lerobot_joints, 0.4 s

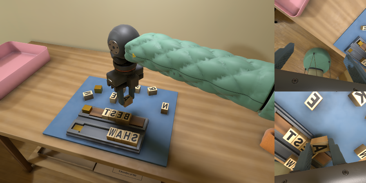R joints 36 46 -55 101 -126 88 11, 714 -286 887, 0 0 -100, 54 -84 0, 35. L joints 72 39 -78 105 -104 94 -115, 754 114 1126, 0 0 -100, 0 -100 0, 110. Torso joints 896. Camera 271 -253 1305, 74 -12 -66, -15 -99 1
{"right_j1.pos": 36.0, "right_j2.pos": 45.8, "right_j3.pos": -54.5, "right_j4.pos": 100.9, "right_j5.pos": -125.9, "right_j6.pos": 88.1, "right_j7.pos": 11.0, "right_grip.pos": 32, "left_j1.pos": 71.8, "left_j2.pos": 38.5, "left_j3.pos": -77.9, "left_j4.pos": 105.3, "left_j5.pos": -104.0, "left_j6.pos": 94.0, "left_j7.pos": -115.3, "left_grip.pos": 100, "t1.pos": 896.1}

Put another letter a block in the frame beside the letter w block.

{"right_j1.pos": 36.1, "right_j2.pos": 46.1, "right_j3.pos": -61.2, "right_j4.pos": 110.1, "right_j5.pos": -127.3, "right_j6.pos": 88.5, "right_j7.pos": -4.2, "right_grip.pos": 22, "left_j1.pos": 71.8, "left_j2.pos": 38.5, "left_j3.pos": -77.9, "left_j4.pos": 105.2, "left_j5.pos": -104.0, "left_j6.pos": 94.0, "left_j7.pos": -115.3, "left_grip.pos": 100, "t1.pos": 896.1}
